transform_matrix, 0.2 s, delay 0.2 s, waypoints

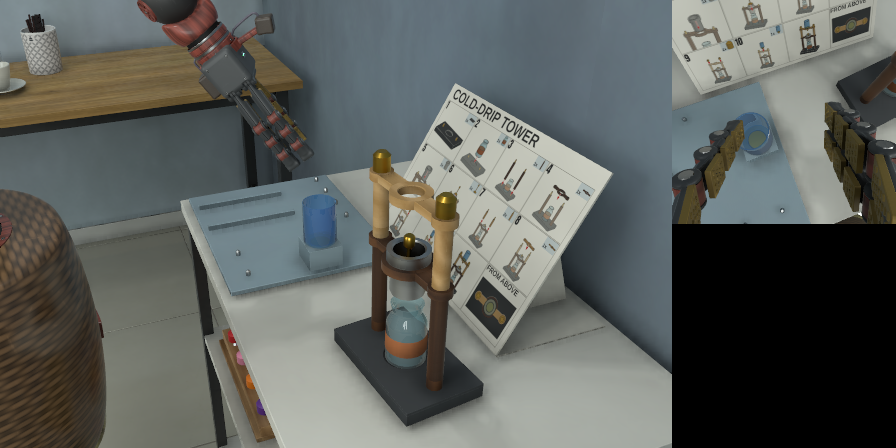R 533 -6 253, 52 -28 -81, -46 -89 1, 72. Base. Camera 83 -908 664, 44 76 -48, 86 -51 -2
matrix: 0.716 -0.465 0.521 0.533 -0.371 -0.885 -0.280 -0.006 0.591 0.007 -0.807 0.253; gripper: 0.072
base: 0.000 0.000 0.000

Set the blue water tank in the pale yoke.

matrix: 0.760 -0.388 0.521 0.538 -0.318 -0.921 -0.224 0.043 0.567 0.004 -0.823 0.180; gripper: 0.081
base: 0.000 -0.001 0.000
